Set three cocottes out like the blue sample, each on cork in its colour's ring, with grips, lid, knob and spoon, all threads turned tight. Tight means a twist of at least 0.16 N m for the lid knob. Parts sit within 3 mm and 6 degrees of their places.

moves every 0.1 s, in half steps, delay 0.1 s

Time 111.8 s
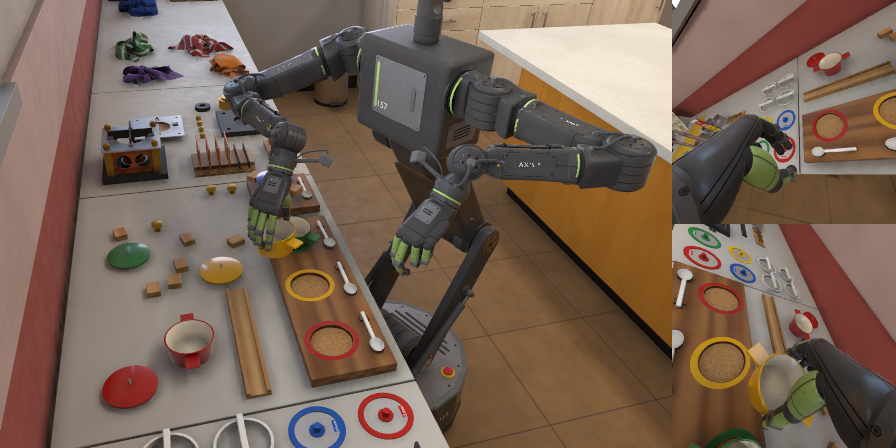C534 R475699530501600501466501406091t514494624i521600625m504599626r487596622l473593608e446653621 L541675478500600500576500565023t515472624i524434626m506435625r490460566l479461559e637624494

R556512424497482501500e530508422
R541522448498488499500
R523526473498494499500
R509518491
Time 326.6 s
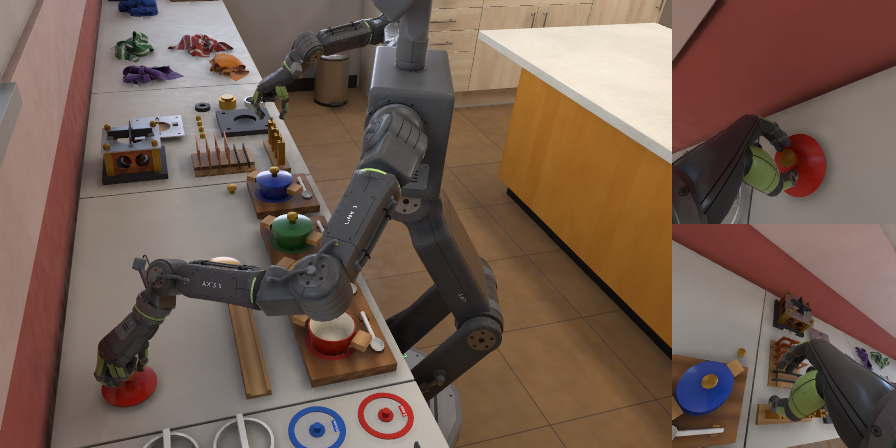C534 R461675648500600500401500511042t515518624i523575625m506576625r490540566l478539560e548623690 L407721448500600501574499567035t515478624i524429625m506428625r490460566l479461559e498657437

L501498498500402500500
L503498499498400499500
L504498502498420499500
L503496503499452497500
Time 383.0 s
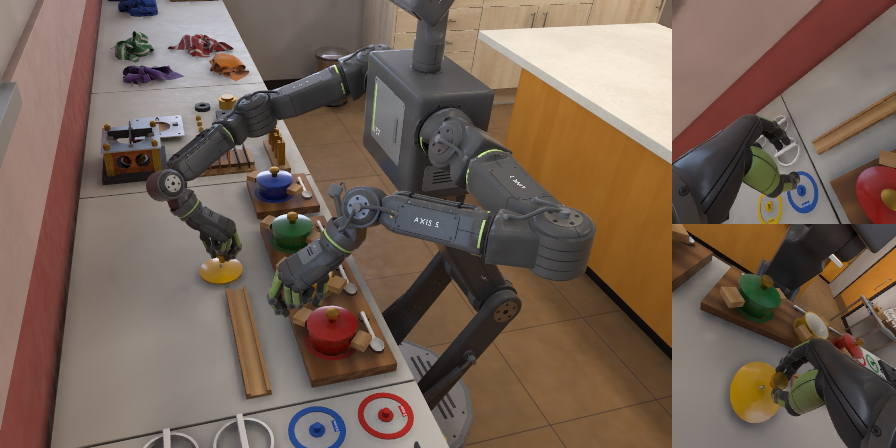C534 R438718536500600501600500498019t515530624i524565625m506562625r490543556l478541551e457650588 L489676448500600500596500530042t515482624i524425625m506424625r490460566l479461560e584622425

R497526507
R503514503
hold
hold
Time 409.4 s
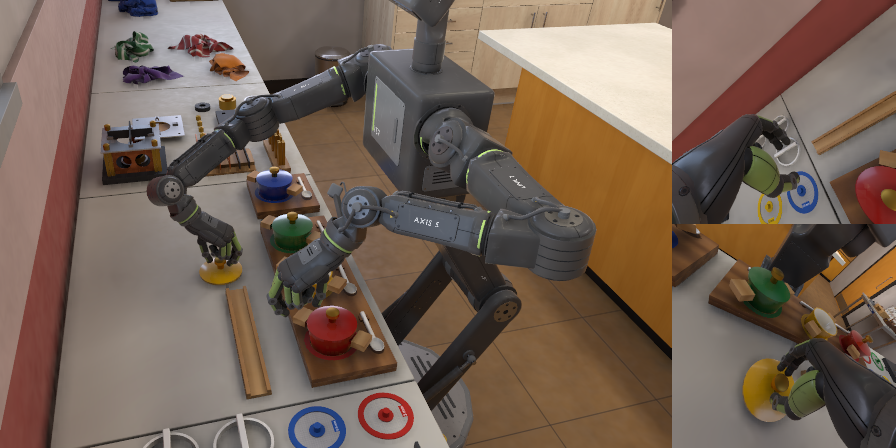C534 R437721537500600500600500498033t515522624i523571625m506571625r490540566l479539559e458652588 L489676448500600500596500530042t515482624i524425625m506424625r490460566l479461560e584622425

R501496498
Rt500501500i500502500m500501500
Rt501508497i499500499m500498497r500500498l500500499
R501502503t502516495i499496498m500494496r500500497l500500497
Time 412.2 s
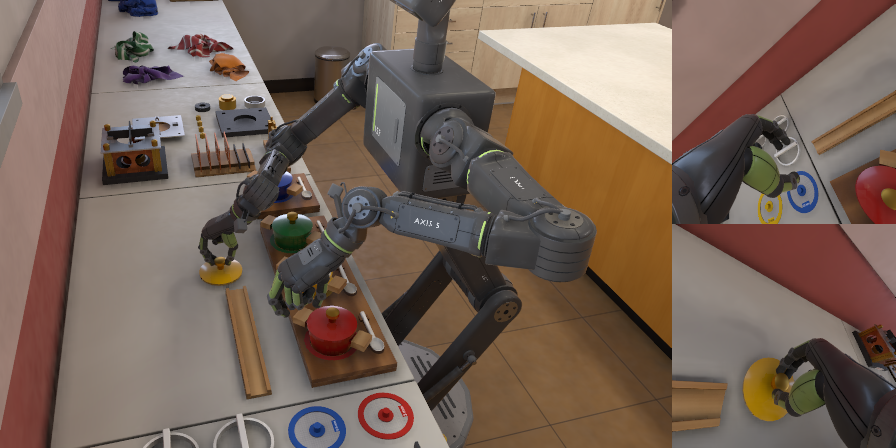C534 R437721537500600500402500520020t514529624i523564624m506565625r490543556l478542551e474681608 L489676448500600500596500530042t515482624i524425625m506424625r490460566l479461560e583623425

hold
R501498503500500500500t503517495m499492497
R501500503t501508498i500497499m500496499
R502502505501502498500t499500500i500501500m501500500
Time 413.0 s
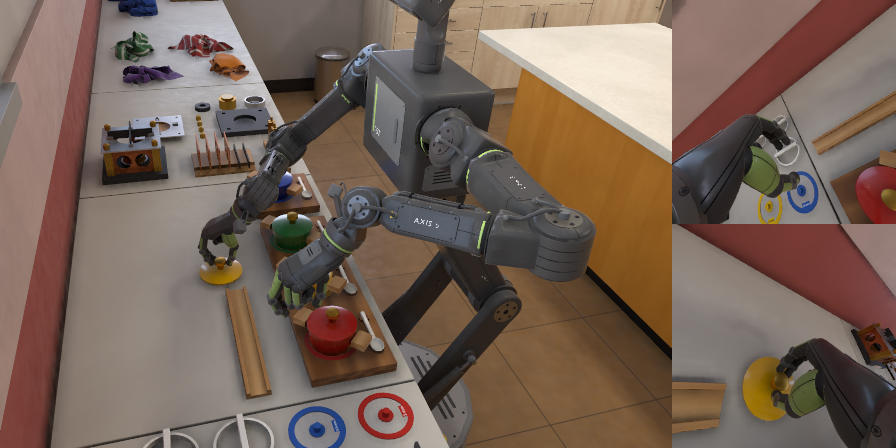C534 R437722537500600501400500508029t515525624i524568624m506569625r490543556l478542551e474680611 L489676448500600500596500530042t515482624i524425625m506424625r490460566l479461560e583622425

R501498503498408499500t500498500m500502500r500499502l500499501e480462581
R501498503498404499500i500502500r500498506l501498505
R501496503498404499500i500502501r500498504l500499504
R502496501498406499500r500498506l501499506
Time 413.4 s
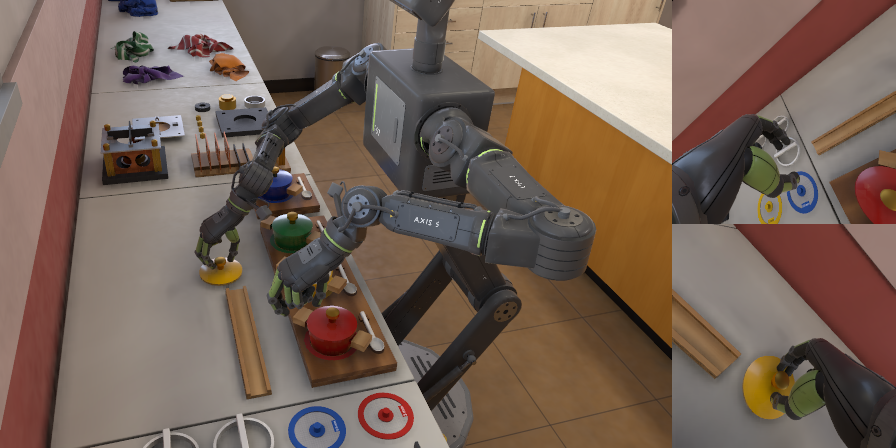C534 R438722537500600502419501442032t515523624i524570625m507570625r490541560l478540554e470672627 L489676448500600500596500529042t515482624i524425625m506424625r490460566l479461560e583622425

R501496503498410499500m500501501r500499505
R501496503496414498500l501499504e465434520
R499496502496420498500l500500502
R497494503498426499500t500499501r500500501
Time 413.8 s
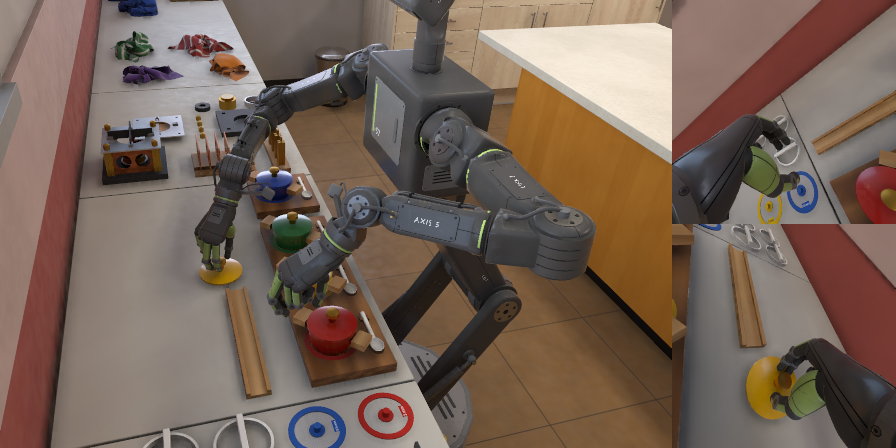C534 R438722537500600501471501404033t515523624i524571625m507572626r490540565l479539559e463659632 L489676448500600500596500530042t515482624i524425625m506424625r490460566l479461560e584622425

R499494502498428499500
R499494502498426499500
R501496503498422499500
R503496499498414499500
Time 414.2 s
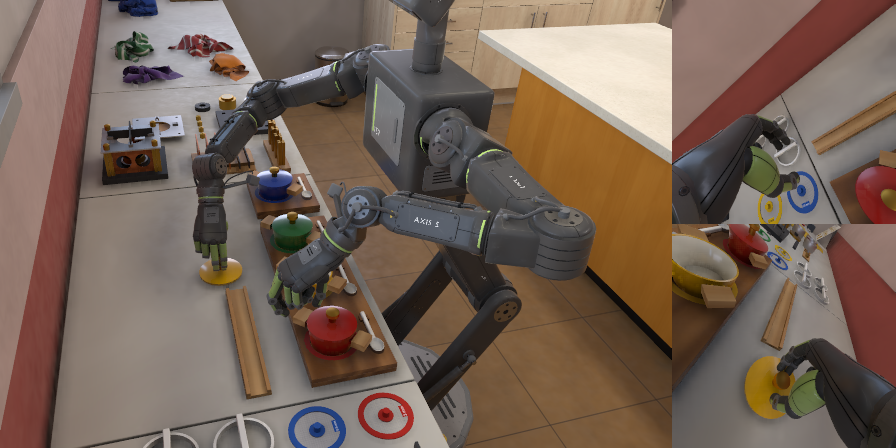C534 R437722538500600501526501403034t514522625i524571625m507572626r490540566l479539560e460657626 L489676448500600500596500530042t515482624i524425625m506424625r490460566l479461560e584622425

R502498501498408499500
R500496500498404499500
R500496500497406501500
R502496501499404502500e492480394
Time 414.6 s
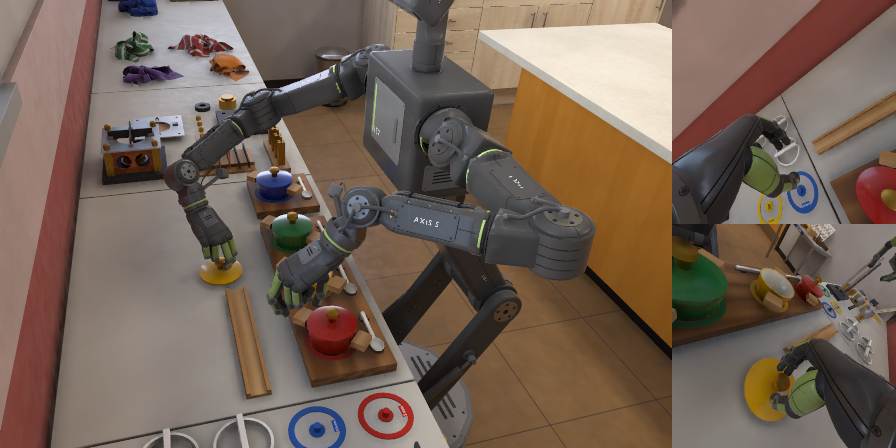C534 R437721537500600499582500443034t514522625i524571625m507572626r490540566l479539560e457657607 L489676448500600500596500530042t515482624i524425625m506424625r490460566l479461560e584622425

R503498503500404500500e498470390
R500496504500422500500
R498496504502452501500
R500498504502478501500
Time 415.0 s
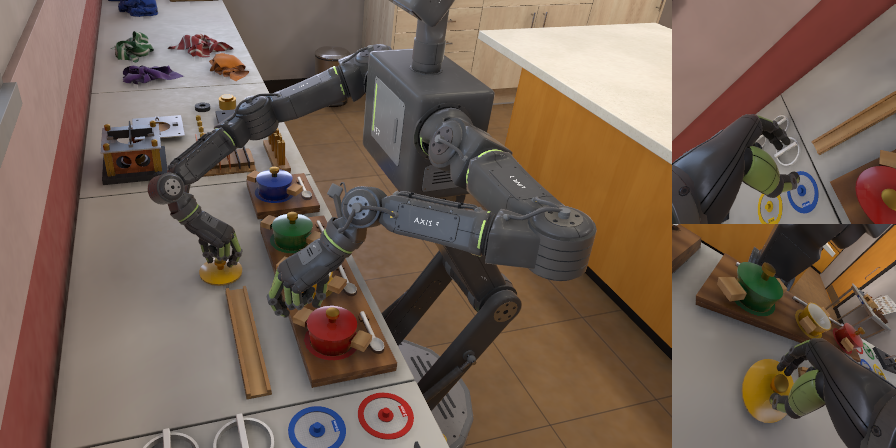C534 R438721537500600499600500495034t514522625i524571625m507572626r490540566l479539560e458653589 L489676448500600500596500530042t515482624i524425625m506424625r490460566l479461560e584622425

hold
R501498503499498502500
hold
Rt501503500i500499500m500498500
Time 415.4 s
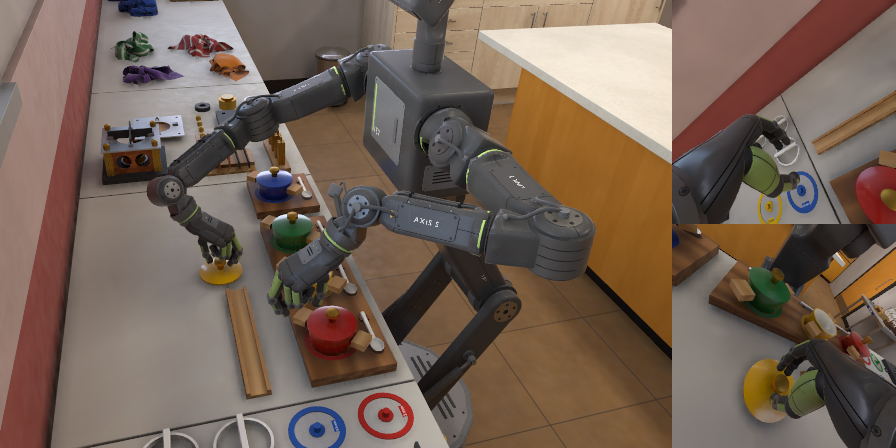C534 R437721537500600499600500499034t514522625i524571625m507572626r490540566l479539560e458652588 L489676448500600500596500529042t515482624i524425625m506424625r490460566l479461560e584622425

Rt501512500i500489500m500488500
R500498500t501507499i500497500m500496499
Rt500501499i500495499m500495499
R500498500t500506498i499497499m500495498
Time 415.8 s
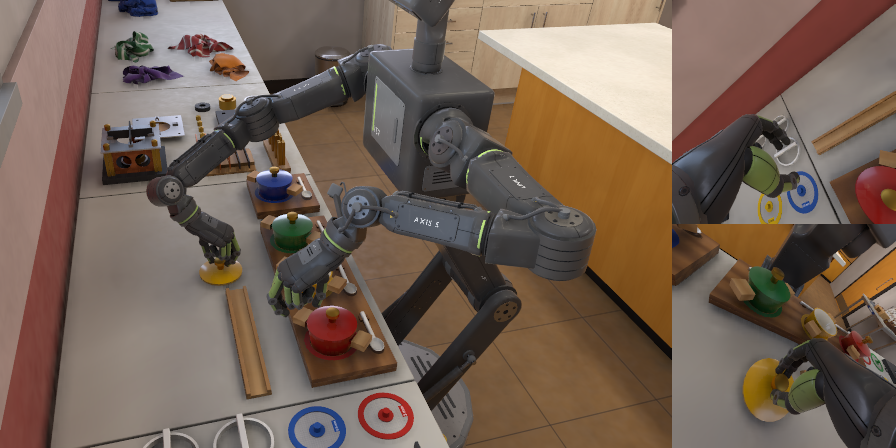C534 R437721537500600500600500499023t515528625i524566626m507567626r490540566l479539560e458652588 L489676448500600500596500530042t515482624i524425625m506424625r490460566l479461560e584622425

R502500501t500513497i499492499m499491498r500501498l500500498
R501502503t501521494i499491498m499489496r500500497
R501504503500510500500t501522493i499491497l501500497
R501506503500526500500m500489495r500500497
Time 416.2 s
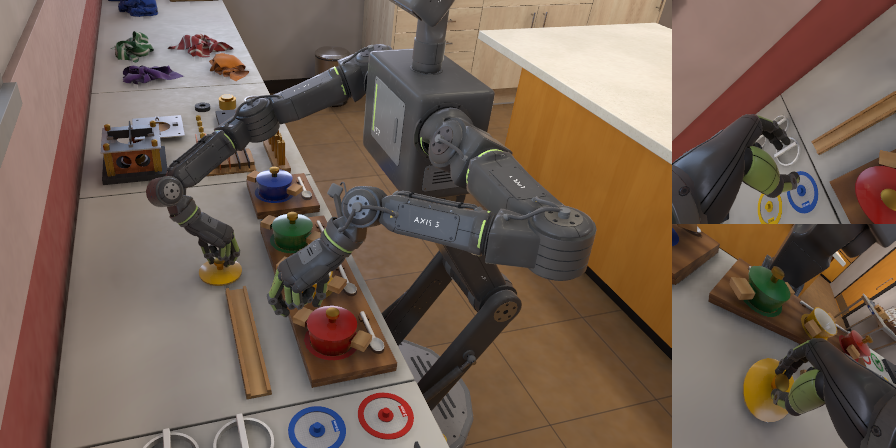C534 R437722537500600500600500496020t515529624i524563625m506564626r491540563l479539557e458653588 L489676448500600500596500530042t515482624i524425625m506424625r490460566l479461560e584622425

R503506503500550500500r500500497l501501498
R503506503500574500500l500500498
R503506503500588500500m499489496r499500497l500500498
R503504503500594500500
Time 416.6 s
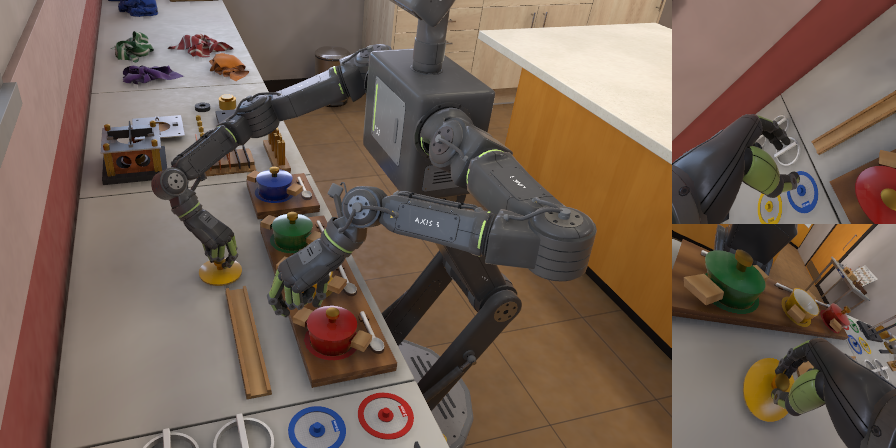C534 R437722537499600500586501449020t515529624i524563625m507565625r490540560l479540555e457656604 L489676448500600500596500530042t515482624i524425625m506424625r490460566l479461560e583622425

R503506503500594500500r500501497l500501498
R503506503500594500500
R500506504500594500500
R500506504500592500500t502520494r499501499l500501498
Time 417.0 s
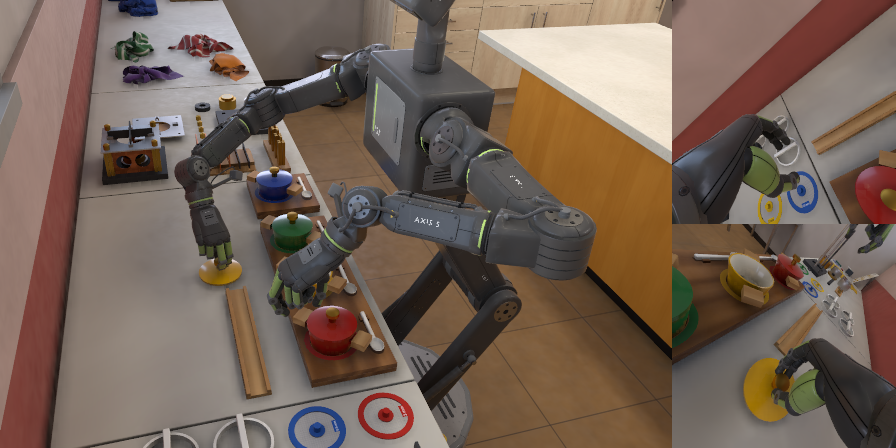C534 R437722537499600501541501409020t515529624i524563625m506565625r490541557l479540553e459659619 L489676448500600500596500530042t515482624i524425625m506424625r490460566l479461560e584622425

R502506505502594501500
R504506506502594501500
R504506506500594500500r500502499
R504506506500592500500
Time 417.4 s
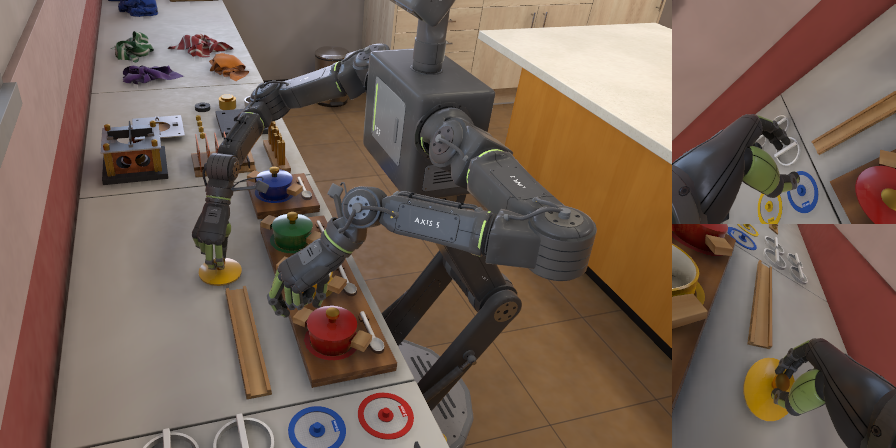C534 R437721537500600501465501406020t515529624i524563625m506565625r490542556l478541551e464660632 L489676448500600500596500530042t515482624i524425625m506424625r490460566l479461560e583622425

R504508506500594500500
R502508505502594501500
R502506505502594501500
R501506507502594501500
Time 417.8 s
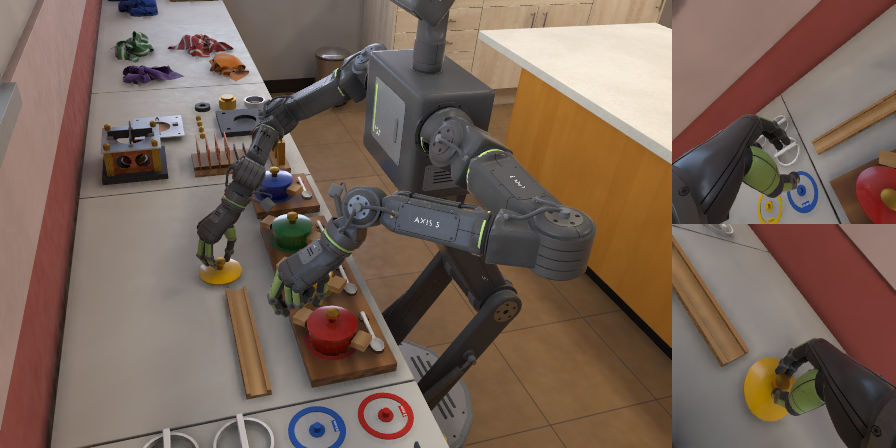C534 R437721537500600500413500450020t515529624i524563625m506565625r490543556l478541551e469672626 L489676448500600500596500530042t515482624i524425625m506424625r490460566l479461560e583622425

R503508508502594501500
R503506508502596501500
R504506506503584499500
R504506506503548499500
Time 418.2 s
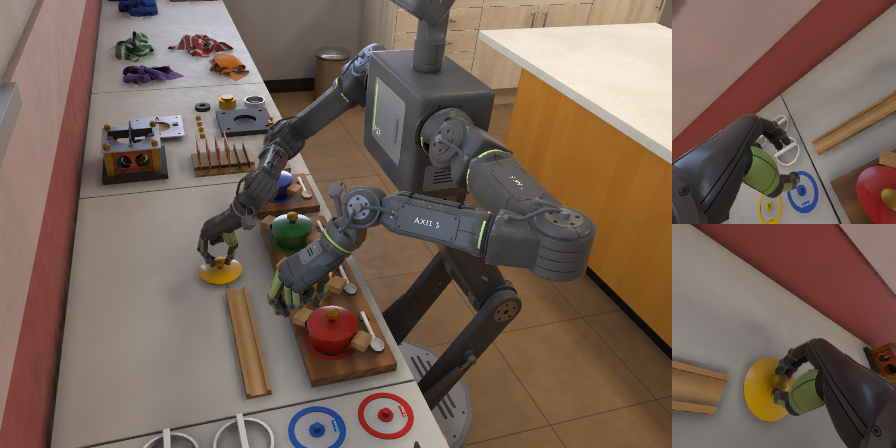C534 R437722537500600500401500515020t515529624i524563625m506565625r490543556l478541551e474681610 L489676448500600500596500530042t515482624i524425625m506424625r490460566l479461560e583622425

hold
hold
R502500505t501518495m500490497
R504502506t500508498i499496499m500495499
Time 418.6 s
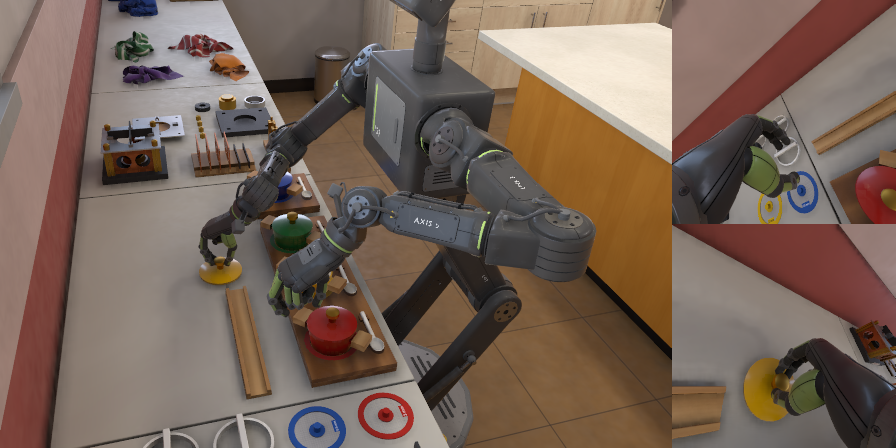C534 R437721537500600500402500521020t515529624i524563625m506565625r490543556l478541551e474681608 L489676448500600500596500530042t515482624i524425625m506424625r490460566l479461560e583622425

Rt500499500i500501500m500501500
R505504504500494500500t500498500i500503500m500503500
R503504503501460498500t500496500i500504500m500504500
R503502503501424498500t500494500i500506500m500506500r500499502l500499502
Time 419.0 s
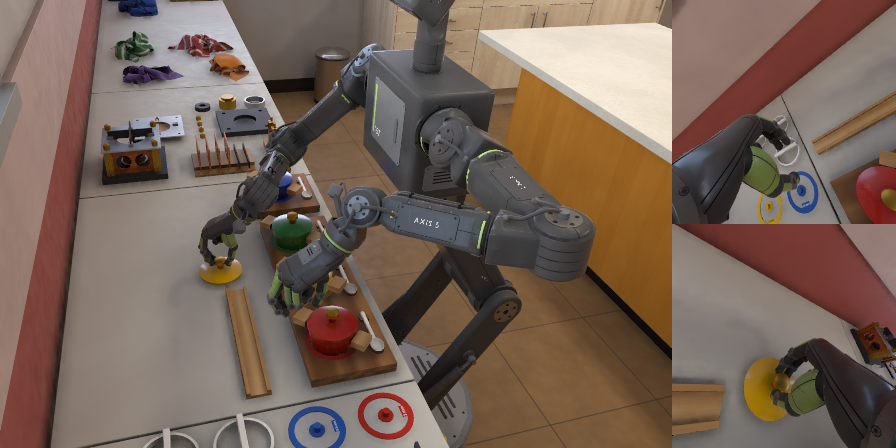C534 R437722537500600500401500515025t515527624i524566625m506567626r490543556l478541551e474681608 L489676448500600500596500530042t515482624i524425625m506424625r490460566l479461560e583622425

R503498503498408499500t500496500i500505500r500498506l501498505e481464583
R503496503498404499500m500502499r500499504l500499504
R501496503498404499500r500497504
R501496503498404499500r500498504l500500502e476444555
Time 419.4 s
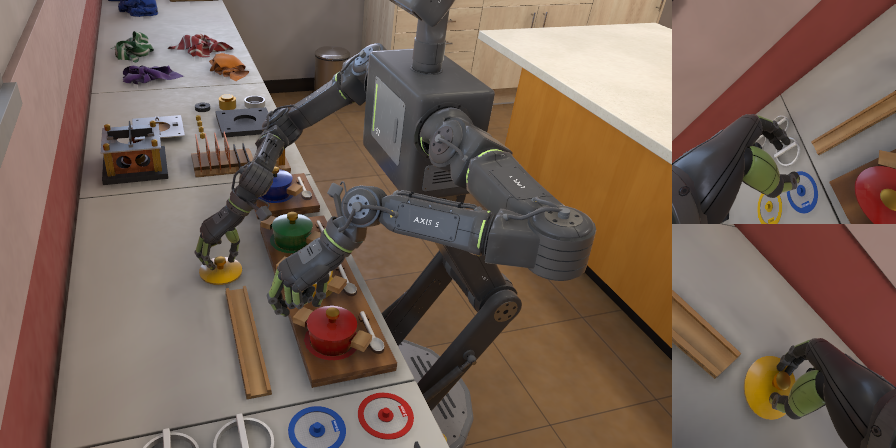C534 R438722538500600502414501449034t515523624i524571625m506572625r490542561l478540555e471675624 L489676448500600500596500529042t515482624i524425625m506424625r490460566l479461560e583622425

R499496502496410498500
R499496502496414498500i499500500e470438519
R501496503498420499500r500500502l501500502
R498496504497426501500
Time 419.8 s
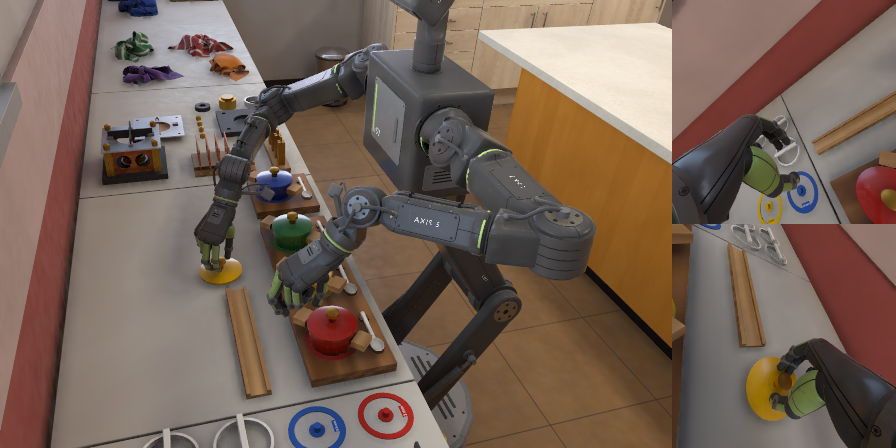C534 R438722538500600502471502404034t515522624i524571625m506572625r490539565l478540557e463660632 L489676448500600500596500530042t515482624i524425625m506424625r490460566l479461560e584622425

R499496502498428499500r500501501l500500502
R500496500498426499500
R500496500498422499500
R502496501498416499500
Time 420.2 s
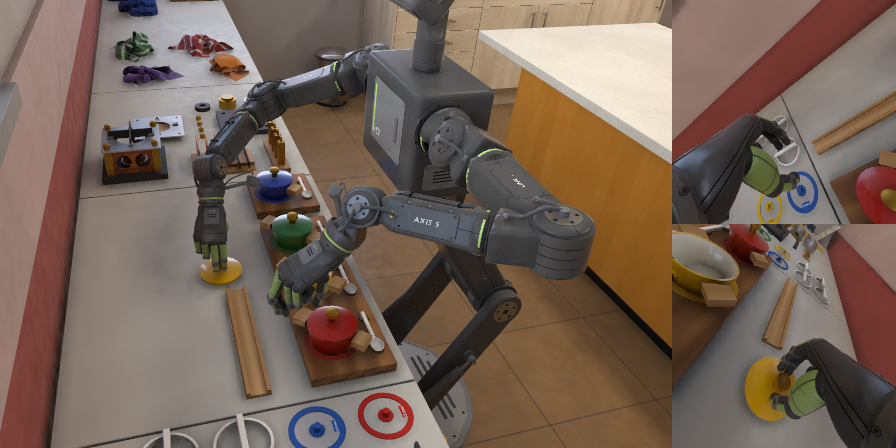C534 R437722538499600501526501403034t515522624i523571625m506572625r490540566l478540559e460657625 L489676448500600500596500530042t515482624i524425625m506424625r490460566l479461560e584622425

R502496501498408499500
R502498501498404499500
R502496501498404499500
R501496503500404500500e491478393
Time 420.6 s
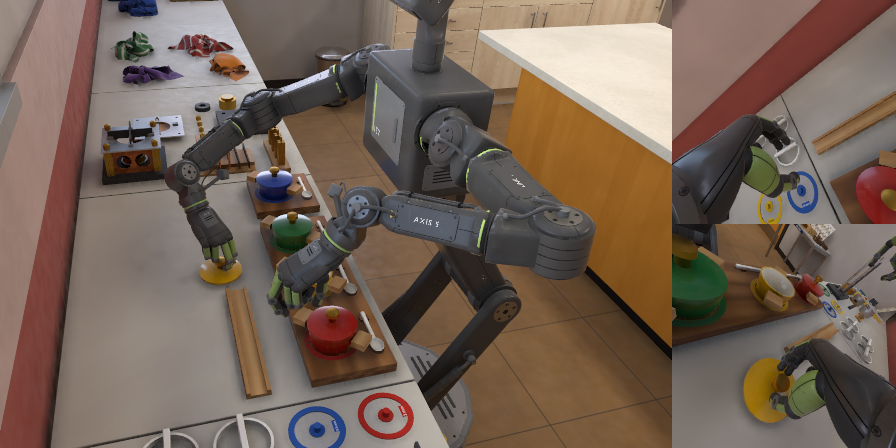C534 R437722537500600499582500443034t515522624i523571625m506572625r490540566l478540559e458657607 L489676448500600500596500530042t515482624i524425625m506424625r490460566l479461560e584622425

R501498503499404502500
R498496504499422502500e503476409
R500498504502452501500
R500498504502478501500
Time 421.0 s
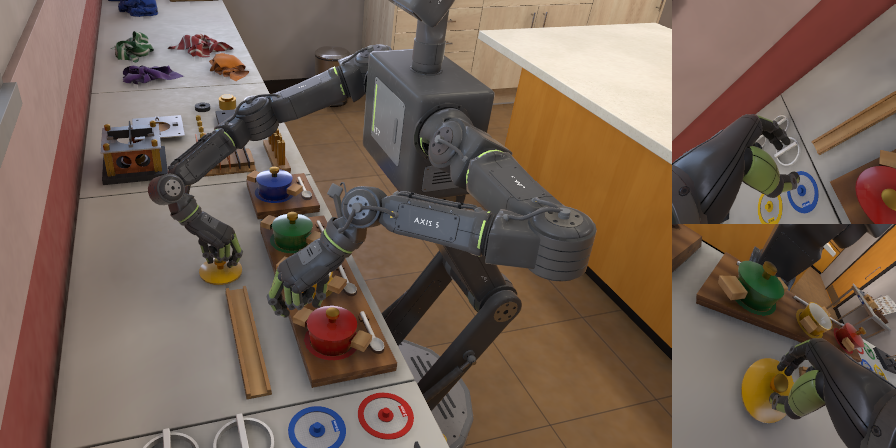C534 R437722537500600499600500495034t515522624i523571625m506572625r490540566l478540559e458653589 L489676448500600500596500530042t515482624i524425625m506424625r490460566l479461560e584622425

R500500504500492500500
hold
hold
Rt500501500
R502496501t500511500i500489500m500489500
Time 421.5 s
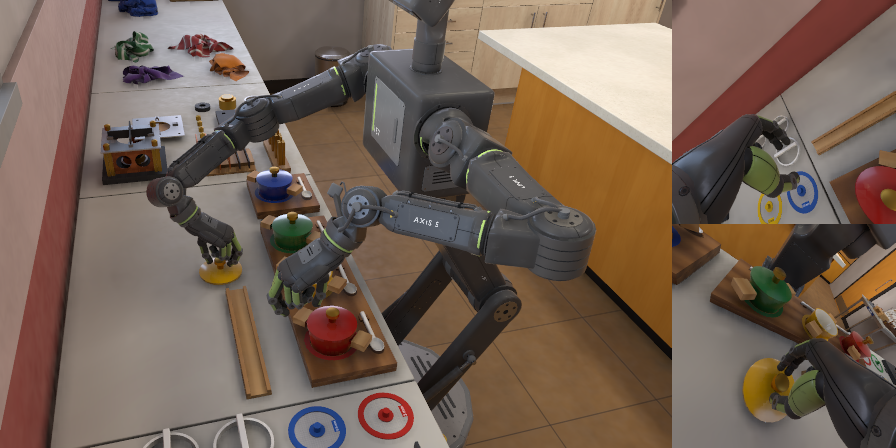C534 R437722538500600499600500499034t515522624i523571625m506572625r490540566l478540559e458653588 L489676448500600500596500529042t515482624i524425625m506424625r490460566l479461560e584622425

R500494500t500511500
R499494502t500502500i500499500m499500500l501499500
R499496502t500506498i500500499m500501499r500500499
R501498503t501514495i499496498m500496497r500500497l501500497
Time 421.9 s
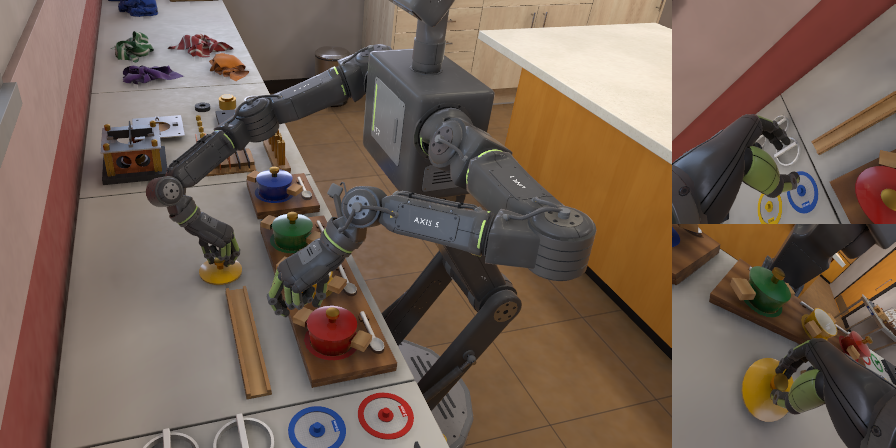C534 R437721537500600499600500499024t515527625i524566626m506566625r490540566l479539559e458652587 L489676448500600500596500530042t515482624i524425625m506424625r490460566l479461560e584622425

R502502501t501518494i499492497m500492497
R502504501499510502500i499491497r500500497
R504504502499524502500t501517495i499490497m500491497r500500497l501500498
R503506503500548500500l501500498
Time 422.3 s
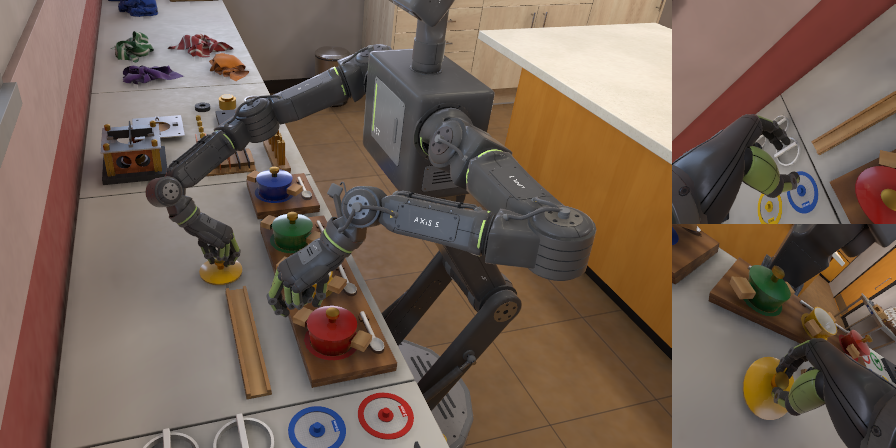C534 R437722537500600499600500496020t515531624i524566625m506566624r490540563l479539556e458653588 L489676448500600500596500530042t515482624i524425625m506424625r490460566l479461560e584622425

R503506503500574500500t502517495r500500497l500500498
R503506503502590501500i498491498l500500498
R503506503500594500500r500501497l500500498
R503506503500594500500
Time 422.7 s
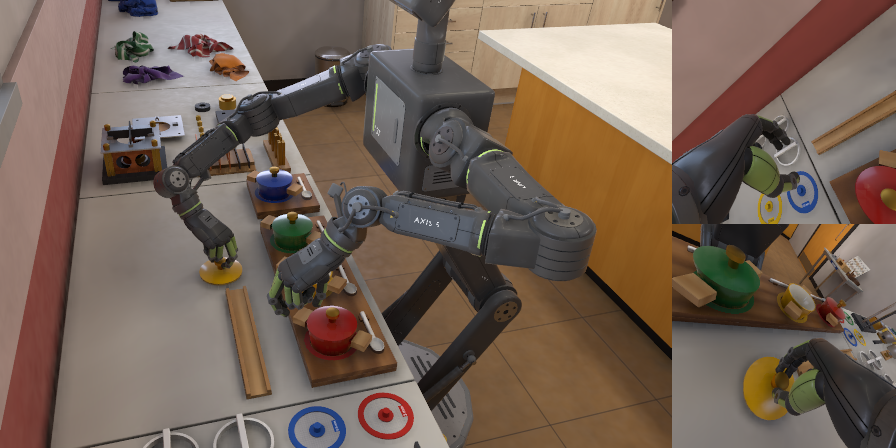C534 R437722537499600500581501442020t515530624i524565625m507565624r490540559l479539553e457657610 L489676448500600500596500530042t515482624i524425625m506424625r490460566l479461560e584622425

R503506503500594500500l500501498
R501506503500594500500t503518495r500501498
R501506503500594500500
R503506503500594500500
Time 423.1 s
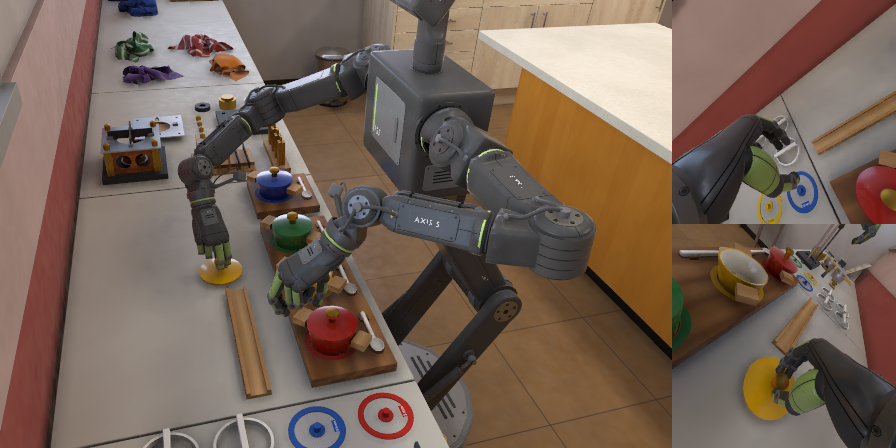C534 R437722537499600501525501403020t516530624i524565625m507565624r490541557l479540551e461658627 L489676448500600500596500530042t515482624i524425625m506424625r490460566l479461560e584622425

R503506503500594500500t502518494m499493498r499502499l500501500
R504506502500594500500
R504506502500594500500
R502506501499594502500
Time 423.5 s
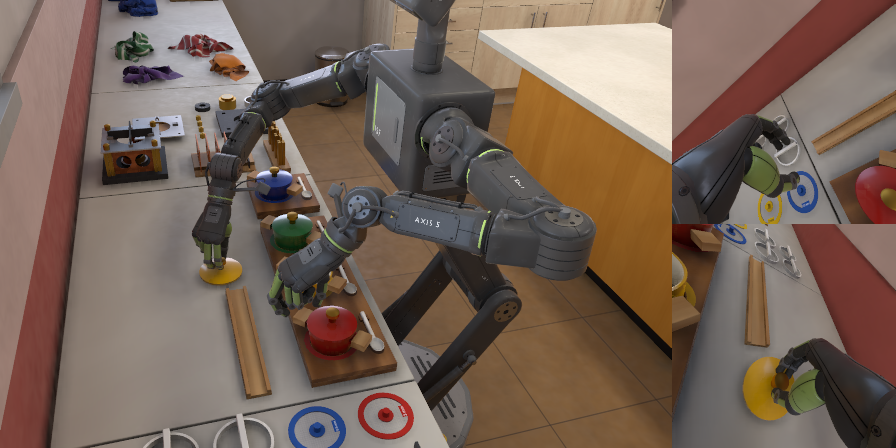C534 R437722537500600501457501410020t515530624i524565625m506565624r490543556l478541551e465662632 L489676448500600500596500530042t515482624i524425625m506424625r490460566l479461560e583622425

R502506501501594503500
R502506501502594501500
R501506503502594501500
R501506503502596501500
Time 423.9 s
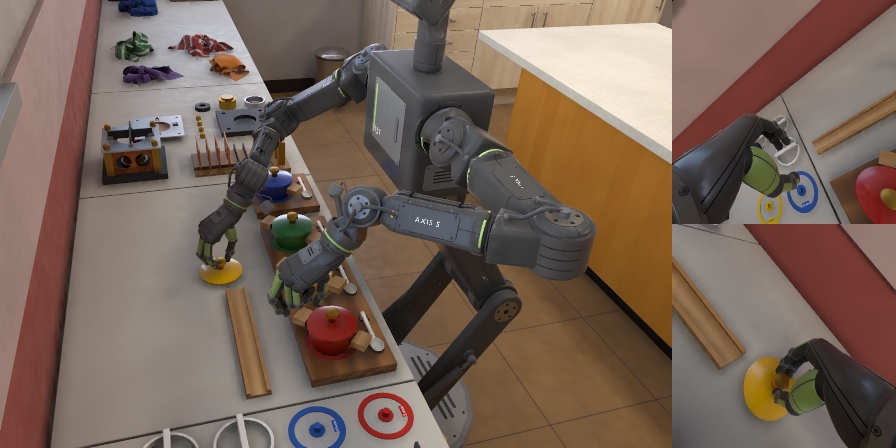C534 R437722537500600501413501450020t515530624i524564625m506564624r490543556l478541551e469671626 L489676448500600500596500530042t515482624i524425625m506424625r490460566l479461560e583622425

R501504503502596501500
R501504503502582501500
R501504503502548501500
hold
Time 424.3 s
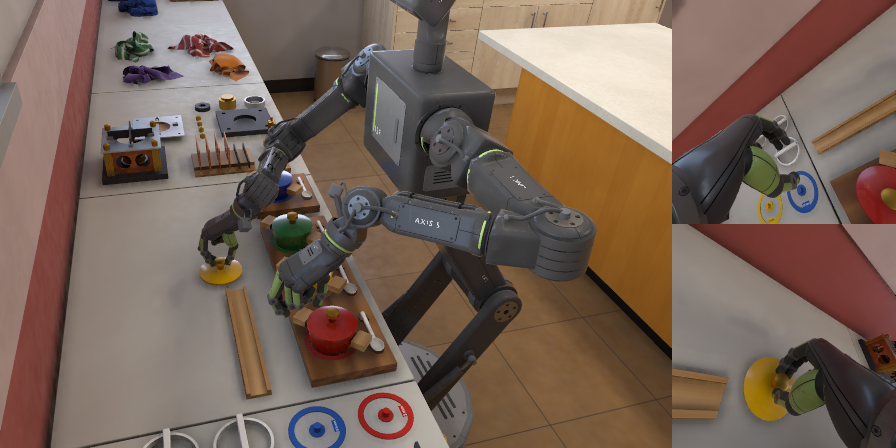C534 R437722537501600500402501518020t514530624i524564625m506565624r490543556l478541551e474681608 L489676448500600500596500530042t515482624i524425625m506424625r490460566l479461560e583622425

hold
hold
R501500503500500500500t503512497i499495499m500495499
R500500504499500502500t500503500i500499500m500499500
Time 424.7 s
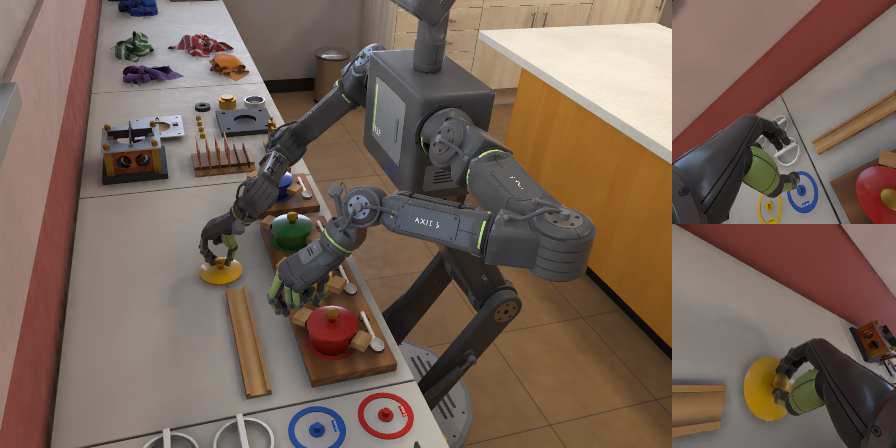C534 R437722537500600501402500521020t515530624i524564625m506565624r490543556l478541551e474681607 L489676448500600500596500529042t515482624i524425625m506424625r490460566l479461560e583623425

R500502504t500498500i500501500m500501500
R503502503500494500500t500497500i500504500m500504500
R503502503500460500500t500496500i500505500m500505500
R501500503498424499500t500497500
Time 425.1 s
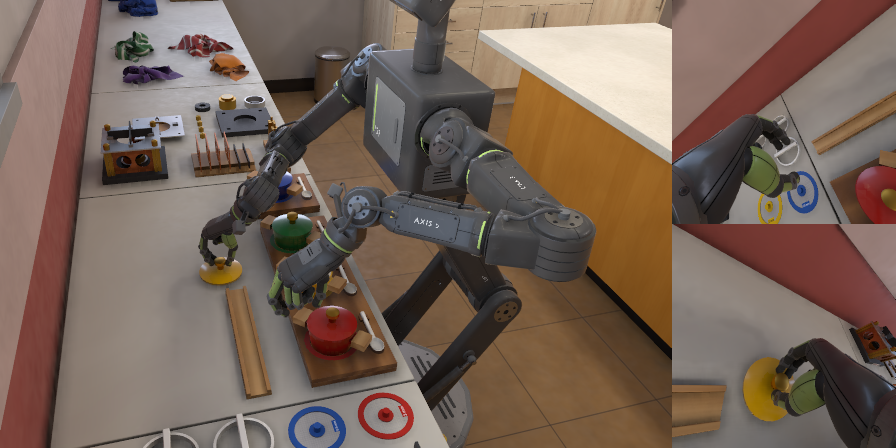C534 R437722537500600500402500519024t514527624i524566625m506566625r490543556l478541551e474681608 L489676448500600500596500530042t515482624i524425625m506424625r490460566l479461560e583622425

R500498504498408499500t500497500i500501500r500499501l500499501e480462585
R503498503498404499500i500501500r500499502l500499504
R503496503498402499500m500501500r500498506l500499503
R501496503498404499500t501499500i500501500r500499504l501499506
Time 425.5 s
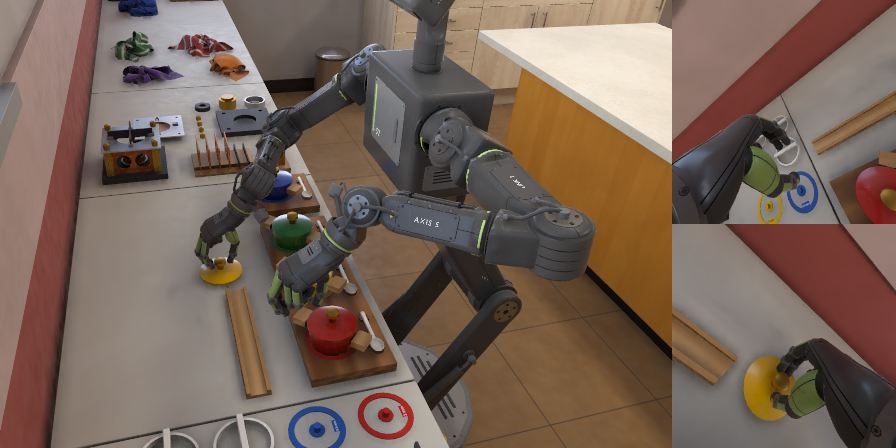C534 R437722537500600501414500449032t514523624i524570625m506570625r490542558l478540553e469672628 L489676448500600500596500529042t515482624i524425625m506424625r490460566l479461560e584622425

R499496502498410499500r500499507l501499504e471438535
R499496502496414498500i500501500l501499504
R499496502496420498500r500499503e469442501
R498496504498426499500r500500501
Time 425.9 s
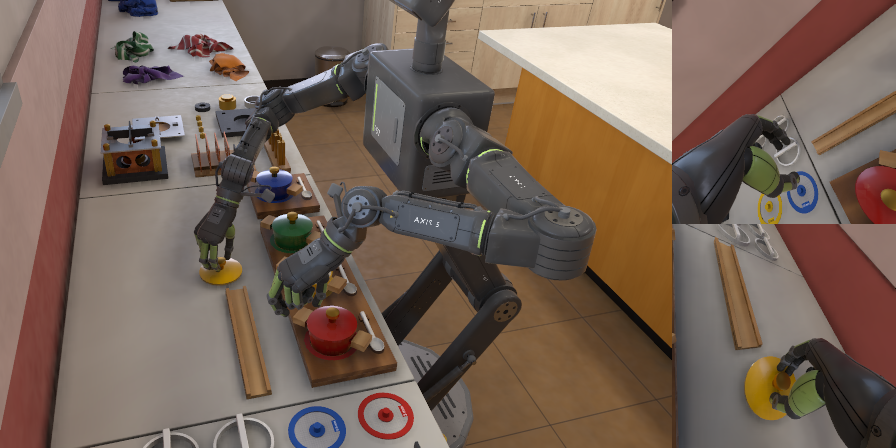C534 R438722537500600501464501407033t515523624i524571625m506571625r490540565l479539559e463659632 L489676448500600500596500530042t515482624i524425625m506424625r490460566l479461560e584622425

R499496502498428499500
R502496501498426499500
R502496501498422499500
R502496501498414499500
